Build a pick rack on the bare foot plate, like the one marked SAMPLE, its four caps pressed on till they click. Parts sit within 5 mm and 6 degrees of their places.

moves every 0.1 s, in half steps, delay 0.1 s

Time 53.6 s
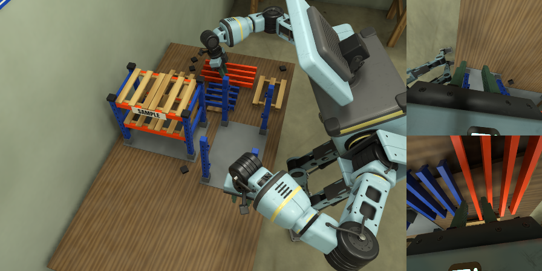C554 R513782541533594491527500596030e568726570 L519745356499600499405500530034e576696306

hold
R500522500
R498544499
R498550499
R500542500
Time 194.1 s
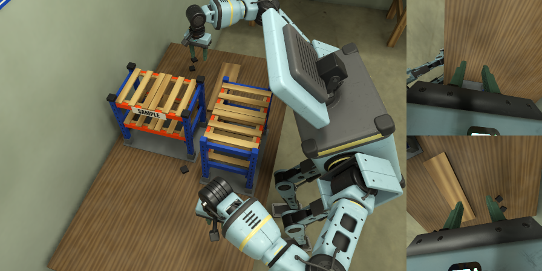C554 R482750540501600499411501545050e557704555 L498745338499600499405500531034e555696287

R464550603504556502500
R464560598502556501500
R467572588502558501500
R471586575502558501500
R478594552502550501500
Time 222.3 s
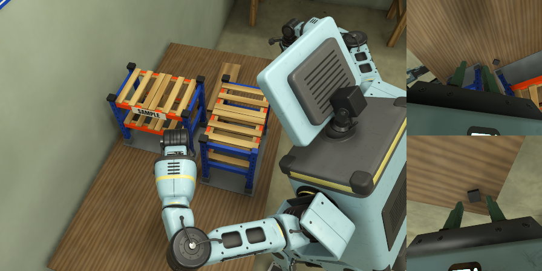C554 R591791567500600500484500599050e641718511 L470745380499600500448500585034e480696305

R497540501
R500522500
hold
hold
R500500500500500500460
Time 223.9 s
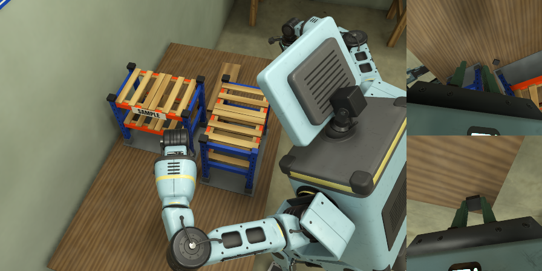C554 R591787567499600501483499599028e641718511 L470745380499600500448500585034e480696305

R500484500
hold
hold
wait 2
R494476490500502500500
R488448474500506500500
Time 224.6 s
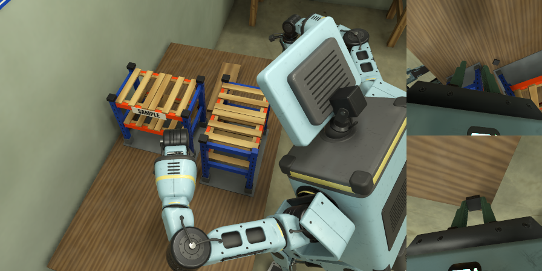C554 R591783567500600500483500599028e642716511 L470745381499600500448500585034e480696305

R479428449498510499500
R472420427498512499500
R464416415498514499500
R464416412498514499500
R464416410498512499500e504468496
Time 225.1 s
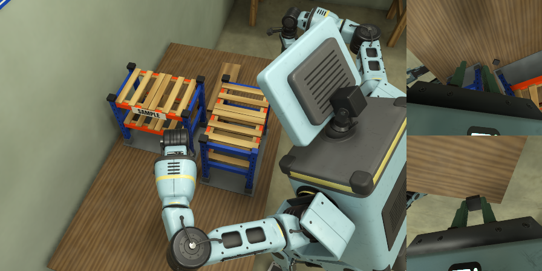C554 R584763549500600500494500600028e649709509 L470745380499600500448500585034e480696305

R465418409498512499500e497466496
R464418403498512499500e488464496
R464420403498512499500
R464424403498512499500
R463424401498510499500
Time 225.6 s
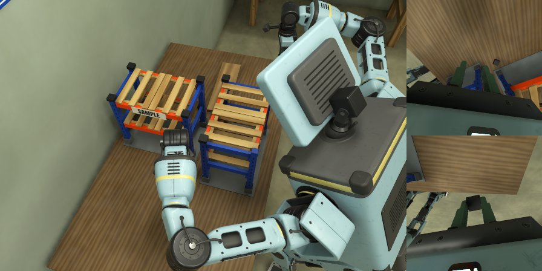C554 R573738521500600500506500600028e647699508 L470745380499600500448500585034e480696305

R462428398498510499500
R463432396498510499500e460454491
R463438396497508501500e457450487
R462442393499508502500e452452485
R462450389500508500500e449452481
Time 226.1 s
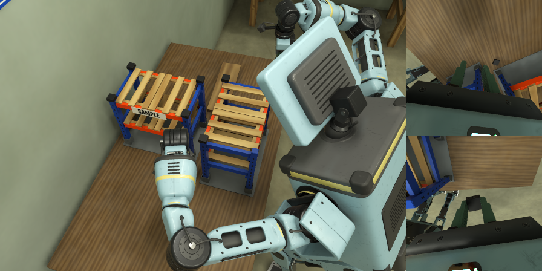C554 R563720492500600500515500599028e636686505 L470745381499600500448500585034e480696305

R463458387500508500500e443450476
R464476390500512500500e443458476
R467492401499514502500e449468477
R480514434499516502500e467484486
R490526466497514501500e484498496
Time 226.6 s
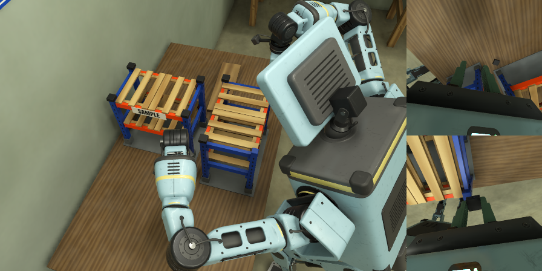C554 R555715465500600501527499596028e622676499 L470745380499600500448500585034e480696305

R496520489497508501500
R498508499
hold
hold
R499508502
R499518502
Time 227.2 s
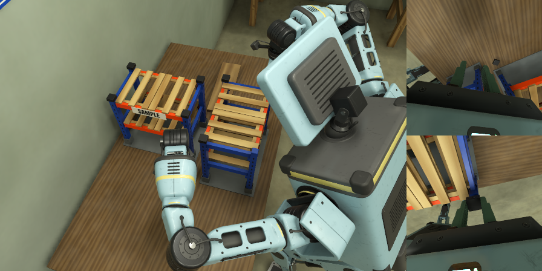C554 R554718464500600500530500595028e621677499 L470745380499600500448500585034e480696305

R499520502
R497516501
R498514499
R501514498
hold
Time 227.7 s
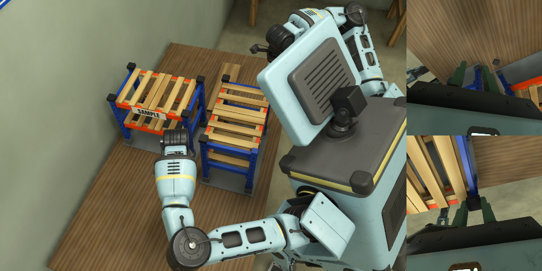C554 R554722464500600500530500595028e621679500 L470745380499600500448500585034e480696305

hold
hold
R499508502
R499514502
R500520500
R500524500
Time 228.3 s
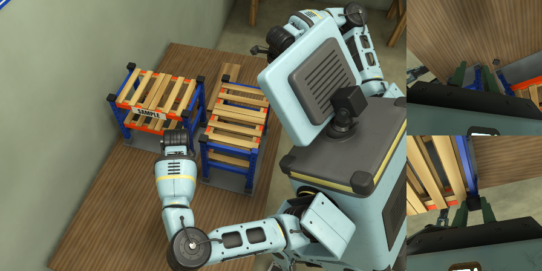C554 R554724464499600500530500595028e621679501 L470744380499600500448500585034e480696305

R499524502
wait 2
R499514502
R499504502500500500513
R500502500
R500500500500500500500
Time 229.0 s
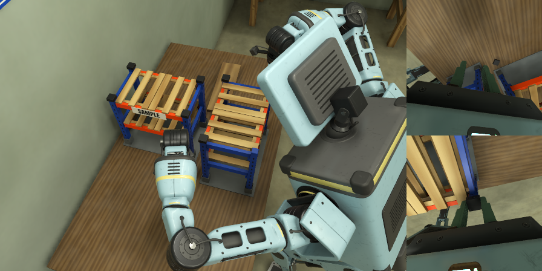C554 R554724464500600501530499595041e620680501 L470745381499600500448500585034e480696305

hold
hold
R500500500
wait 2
R500474500 L501486521502500496515
R502450501e503474486 L503476542505502494500
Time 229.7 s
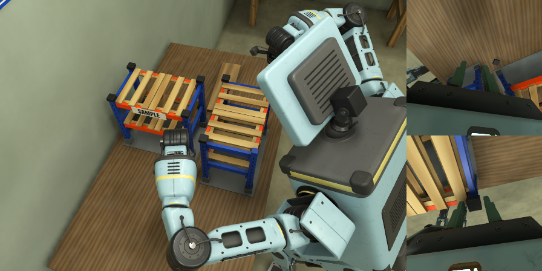C554 R554722464500600501530499595041e620679500 L470743382500600500448500585041e480695306

R508438506 L502486559506502492500
R520436514 L500506567507502490500
R542446532 L496540570508502488500
R567460549 L493570568509504487500e486530555
R585474563 L489588566509504482500e486540554
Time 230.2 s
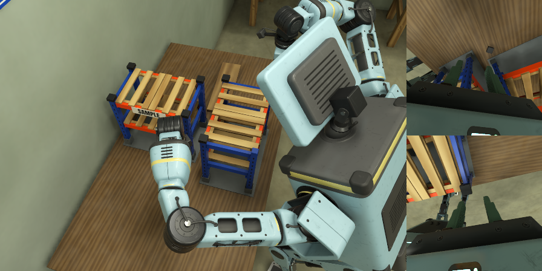C554 R561707469500600500530500595041e626675499 L470747398509599506450499586049e477696318

R587488566 L486592563510504480500e487550552
R577500557 L484600559511504483500e490556555
R557512542 L484600555511502483500e494560551
R532526525 L486598538507502486500e498562539
R514530512 L490592524506502492500e500552531
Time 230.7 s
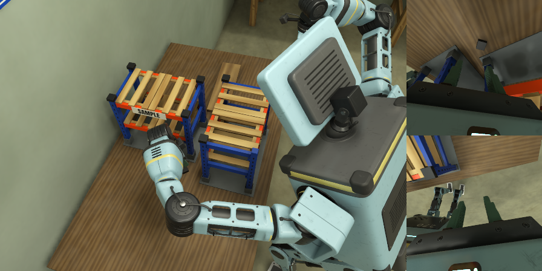C554 R581708484499600500530500595041e649685503 L466776415528595514453501588049e475713335

R505520503 L496570512
L498544504503500499500
L500522500
hold
hold
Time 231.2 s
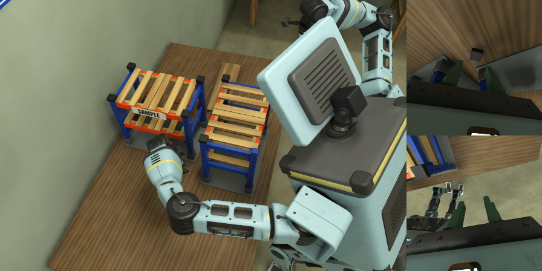C554 R582710485500600500530500595041e650686504 L465787417530594516454500589049e475719338

R500502500
L498504499
R500500500 L498522499
L500542500500502500500
L500548500
L499542502500502500500
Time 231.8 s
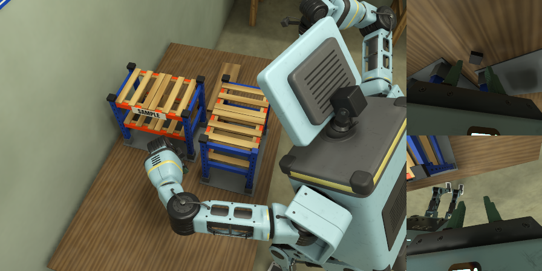C554 R582710485500600500530500595041e650686504 L465793416530594515454500589049e475723339

L499524502
hold
hold
L501500498500500500460
L500500500500500500460
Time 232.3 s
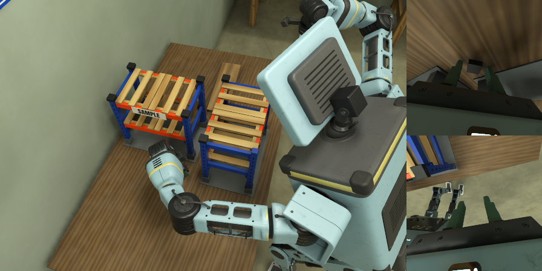C554 R582710485500600500530500595041e650686504 L465798417530594515455500589049e475725340

L500500500500500500460
L500500500500500500466
hold
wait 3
L500482500
L500464500e496474498
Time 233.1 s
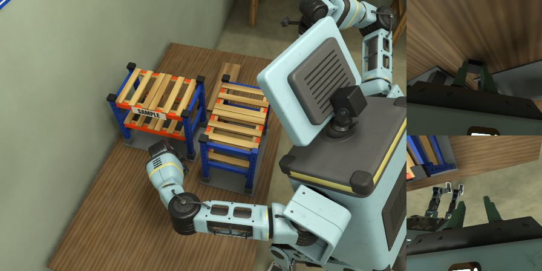C554 R582710485500600500530500595041e650686504 L465798417530594515455500589028e475725340

L500450500
L500448500
L500456500
L500472500
L500484500
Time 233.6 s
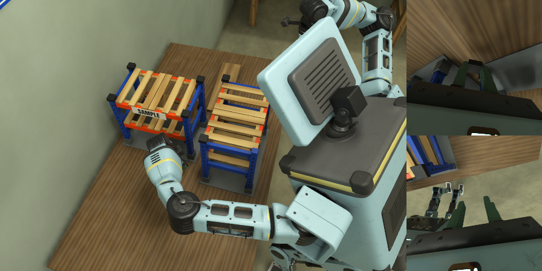C554 R582710484500600500530500595041e650686504 L465785417530594515455500589028e475718338

hold
hold
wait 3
L499502502
hold
hold
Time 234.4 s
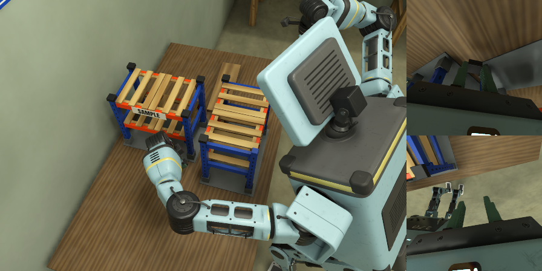C554 R582710485500600500530500595041e650686504 L465784417530594515455500589028e475718338

hold
L501472498500502500500
L503442495500504500500
L509412482499508502500e499454479
L516396468497512501500e501446467
L524392452498516499500e502446456
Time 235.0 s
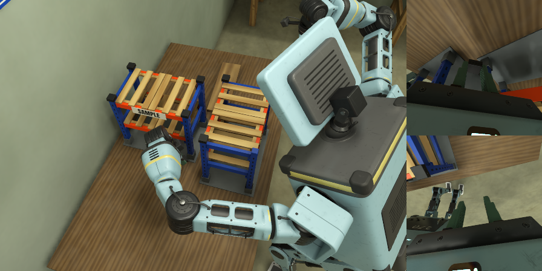C554 R582710485500600500530500595041e650686504 L466773415530594514458500591028e475713335

L534400437499518497500e504456444
L543402428498522499500e508458435
L551410425496524498500
L561416428497524496500
L568414436499526497500
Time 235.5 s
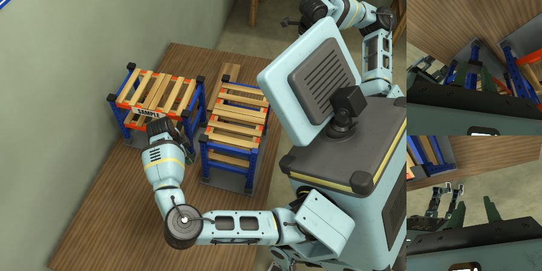C554 R582710485500600500530500595041e650686504 L477743396532595506477501597028e477699316

L577416449499526497500e514466469
L585414464499528497500e513460487
L592416481499528497500e512458508
L600424497498528499500e510458525
L609440510500528500500e510456538
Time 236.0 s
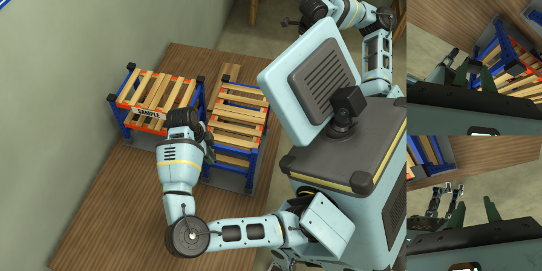C554 R582710484500600500530500595041e650686504 L500720386533594498502501600028e480688314

L614460519501528498500e510460552
L610484526501528498500e507468557
L598510527501524498500e506478559
L566526520501518498500
L532534512502510496500
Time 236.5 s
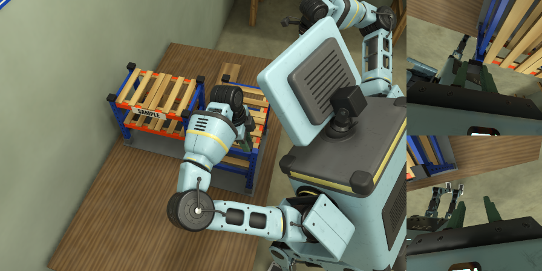C554 R582710485500600500530500595041e650686504 L528715391531595490527501596028e482681329

L511524505502504496500
hold
hold
hold
L499506502500502500500
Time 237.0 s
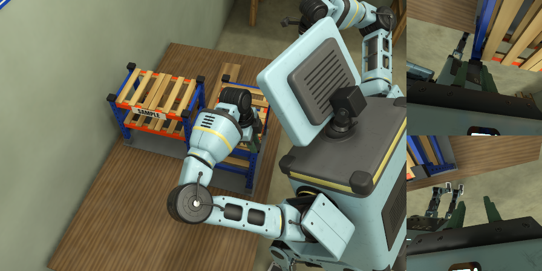C554 R582710484500600500530500595041e650686504 L531719392532594490530500595028e482682330

L499514502
L500516500
L500516500
L500516500
L500514500
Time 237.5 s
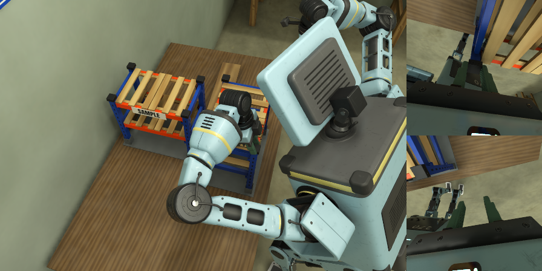C554 R582710485500600500530500595041e650686504 L531722392532594490531500595028e481685330

hold
hold
hold
L500508500
L501514498e503496499
L501520498e501500498
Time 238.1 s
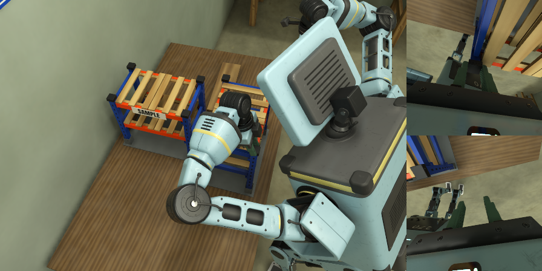C554 R582710484500600500530500595041e650686504 L531724392532594490531500595028e481684330

L503524499e497508501
L501524498
hold
hold
L500514500
L497504501499500502513
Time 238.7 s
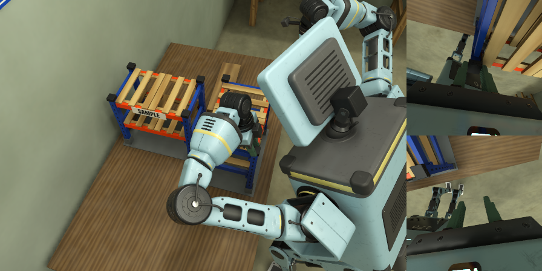C554 R582710484500600500530500595041e650686504 L531724392532594490531500595028e481684330

L499502502
hold
hold
hold
hold
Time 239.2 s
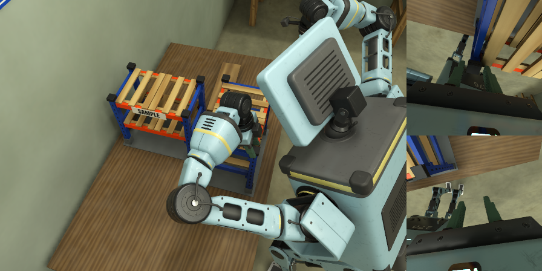C554 R582710484500600500530500595041e650686504 L531724392531594490531500595041e481684330

L498476499
L499452497501500498529
L499444488e510478489
L495446475e510478476
L487446446501500498500e507488450
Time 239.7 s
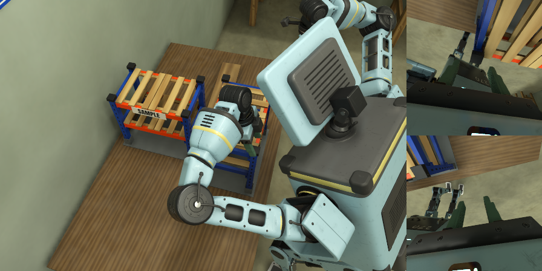C554 R582710485500600500530500595041e650686504 L530713389532594490531500595070e483680327

L478448419e505502424
L472456401e507512411
L470466400e509518411
L466480411e510524422
L465496431497502501500e508526439
